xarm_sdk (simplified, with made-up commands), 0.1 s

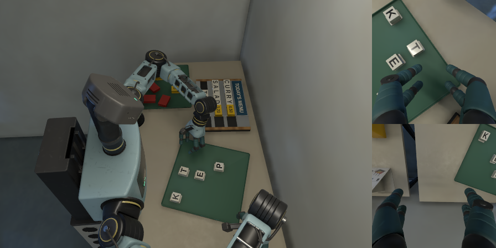R 427 -262 302, 0 0 -100, 0 100 0, 112, tips 19 -66 131, 19 66 131, -19 66 131, -19 -66 131. L 297 205 81, -30 -21 -93, -57 82 0, 44, tips 19 30 131, 19 -30 131, -19 -30 131, -19 30 131. Base. Camera 225 -491 1162, 5 60 -80, 100 -8 0
right.set_servo_cartesian([426.9, -261.9, 301.8, -179.9, -0.1, 180.0])
right.set_gripper_position(850)
right.move_thumb(18.6, -65.9, 131.1)
right.move_index(18.6, 65.8, 131.2)
right.move_middle(-18.6, 65.7, 131.2)
right.move_ring(-18.6, -65.7, 131.2)
left.set_servo_cartesian([296.9, 204.8, 80.7, -179.9, -21.8, -145.5])
left.set_gripper_position(333)
left.move_thumb(18.6, 29.9, 131.1)
left.move_index(18.6, -30.1, 131.2)
left.move_middle(-18.6, -30.2, 130.9)
left.move_ring(-18.6, 30.0, 131.3)
base.move(0.0, 0.0, 0.0)

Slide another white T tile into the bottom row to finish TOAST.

right.set_servo_cartesian([426.9, -262.0, 301.8, -179.9, -0.1, 180.0])
right.move_thumb(18.6, -65.8, 131.2)
right.move_index(18.6, 65.7, 131.2)
left.set_servo_cartesian([276.4, 166.0, 80.4, -180.1, -22.1, -167.7])
left.set_gripper_position(336)
left.move_thumb(18.6, 30.1, 131.2)
left.move_index(18.6, -30.3, 131.2)
left.move_middle(-18.6, -30.3, 130.8)
left.move_ring(-18.6, 29.8, 131.3)
